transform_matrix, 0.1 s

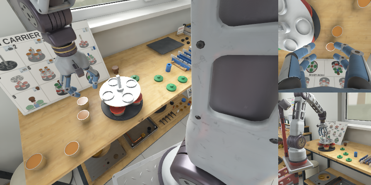R 688 224 132, 2 0 -100, -27 96 -1, 49, tips 18 -33 147, 18 33 146, -18 33 146, -18 -33 147. Base. Camera 304 159 462, 62 -26 -74, -39 -92 0
matrix: -0.962 -0.272 0.019 0.688 -0.272 0.962 -0.002 0.224 -0.018 -0.007 -1.000 0.132; gripper: 0.049; thumb: 0.018 -0.033 0.147; index: 0.018 0.033 0.146; middle: -0.018 0.033 0.146; ring: -0.018 -0.033 0.147
base: 0.000 0.000 0.000

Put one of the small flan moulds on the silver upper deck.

matrix: -0.967 -0.255 0.011 0.702 -0.255 0.967 -0.003 0.252 -0.010 -0.006 -1.000 0.090; thumb: 0.018 -0.032 0.147
